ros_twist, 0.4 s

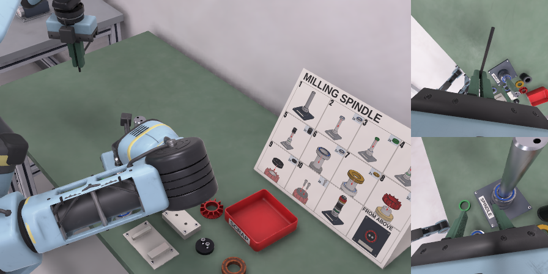R 461 -10 96, 17 61 -77, 97 -26 1, 58. L 496 217 272, 1 0 -100, 66 -75 1, 4. Base. Camera -9 -892 1006, 49 59 -64, 77 -64 1

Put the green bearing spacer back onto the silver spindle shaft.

right_twist: {linear: {x: -0.084, y: 0.143, z: -0.022}, angular: {x: 0.00, y: 0.00, z: 0.00}}
right_gripper: {position: 0.058}
left_twist: {linear: {x: 0.000, y: 0.000, z: 0.000}, angular: {x: 0.00, y: 0.00, z: 0.00}}
left_gripper: {position: 0.000}
cmd_vel: {linear: {x: 0.000, y: 0.000}, angular: {z: 0.000}}
